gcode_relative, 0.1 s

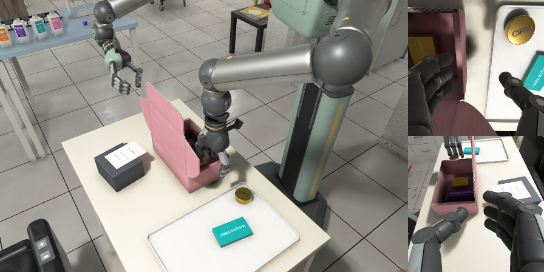R 651 -79 221, -22 84 -50, 97 26 0, 21, tips 0 -21 145, 23 19 146, 0 19 146, -23 19 146. L 481 272 114, 0 0 -100, -19 98 0, 66, tips 0 43 145, 23 -40 147, 0 -41 147, -23 -40 147. Base. Camera 735 883 805, -26 -71 -66, -94 34 0

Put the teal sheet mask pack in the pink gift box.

T1 G91 G1 X0.0 Y0.0 Z0.0 A0.0 B0.0 C0.0 S21.6
T2 G91 G1 X-1.4 Y27.8 Z-0.1 A-0.1 B0.0 C-0.9 S73.2
